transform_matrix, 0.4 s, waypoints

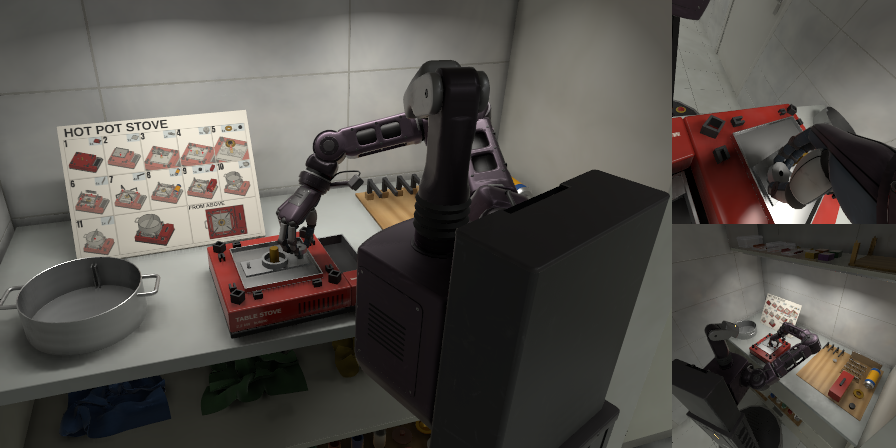R 443 -59 91, 0 -1 -100, -12 99 -1, 19, tips 11 23 104, 20 54 106, 5 56 105, -8 35 48, -18 33 44. Base. Camera -339 466 643, 69 -55 -47, -62 -79 1
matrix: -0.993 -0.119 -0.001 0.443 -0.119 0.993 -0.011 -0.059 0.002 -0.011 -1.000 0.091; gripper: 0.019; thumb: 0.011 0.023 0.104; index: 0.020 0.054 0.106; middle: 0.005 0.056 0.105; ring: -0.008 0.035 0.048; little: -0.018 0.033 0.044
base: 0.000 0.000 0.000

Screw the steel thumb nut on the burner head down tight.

matrix: -0.869 0.495 -0.002 0.443 0.495 0.869 -0.007 -0.058 -0.002 -0.007 -1.000 0.091; gripper: 0.005; thumb: 0.013 0.027 0.103; index: 0.019 0.052 0.105; middle: 0.005 0.055 0.105; little: -0.018 0.035 0.044
